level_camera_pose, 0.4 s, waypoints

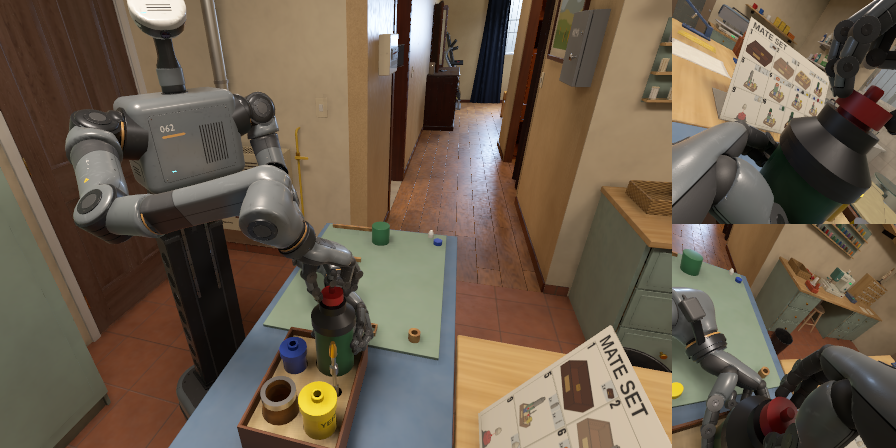R -28 425 549, -1 100 0, 90 1 44, 35, tips 16 25 123, 26 76 124, 6 77 124, -14 43 57. L -22 548 557, -43 34 -83, -89 -1 46, 72, tips 16 -5 124, 28 -93 125, 6 -93 125, -14 -43 56. Base. Camera 663, -2 46 89, 100 4 0
R493606387499600500590501544035t500500500i500500500m500500500r500500500 L495637389457534417411499546072t500500500i500500500m500500500r500500500 B500500500

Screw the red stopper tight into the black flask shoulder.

R493608388498600501591502459020t503514496i499495499m500495499r500499501 L495637389457534417411500546057t498487500i501506501m500507499
